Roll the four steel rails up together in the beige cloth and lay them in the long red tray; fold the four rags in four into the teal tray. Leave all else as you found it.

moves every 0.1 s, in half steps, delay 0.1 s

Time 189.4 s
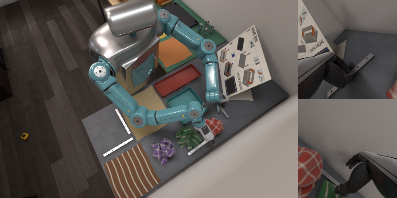C564 R566726302506600492555490417065t516506625i521587626m504586625e479701325 L605751363500600500411500454009t515463622i519439624m505439624e573683421

R501502496t500508500m500495500
R501502496500498500500t500505500i500494500m500495500
R501500496m500495500
R501500496498500499500t500505500i500495500m500495500
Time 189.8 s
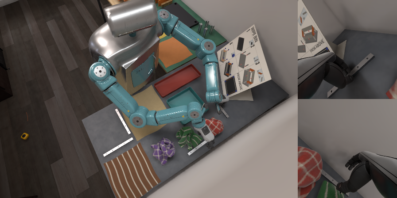C564 R567726301506600492556490417053t516512625i521581626m504580625e479701325 L605751363500600500411500454009t515463622i519439624m505439624e573683421

R501504496498500499500t500503500i500495500m500495500 Lt502475488i501520491m500509496
R501508496t500505500i500495500m500495500
R502516494t500504500i500494500m500495500
R505522493t500507500i500494500m500495500 Lt502475489i499518493
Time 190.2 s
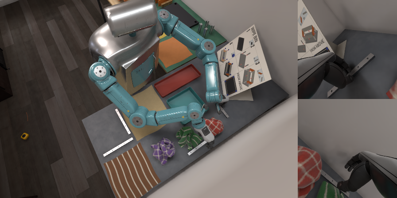C564 R567727301506599491556490418044t516516625i521576626m504575625e479701325 L605751363500600500411500454009t516463622i522440624m504439624e573683421

R505524493498500499500t500505500i500494500m500495500
R505524493t500507500i500494500m500495500
R505526493i500494500m500495500 Li497516493
R505526493t499505500i500494500m500495500
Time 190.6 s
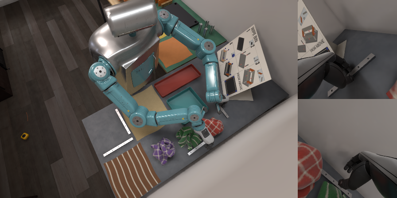C564 R568733299506599491556489418029t516524625i521567626m504568625e479702326 L605750363500600500411500454009t516463623i524440624m504439624e573683421

R505524493t499506500i500494500m500495500
R505524493t500506500i500495500m500495500
R504530495t500506500m500496500 Li498517492
R501536496t501508498i500494498m500497499
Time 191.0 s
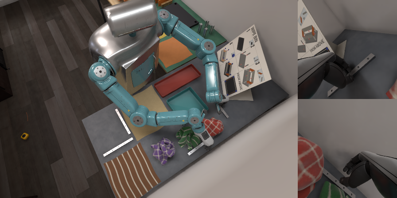C564 R569739298506599491556489418016t515530625i521561626m504562625e479703327 L605750363500600500411500454009t516463623i522440624m504439624e573683421

R501538498t501512496i500492497m500496498e497504503
R500538500502500501500t500498500i500503500m500502500
R500526500504500501500
R499516502506500502500t499491502i500509502m500505501
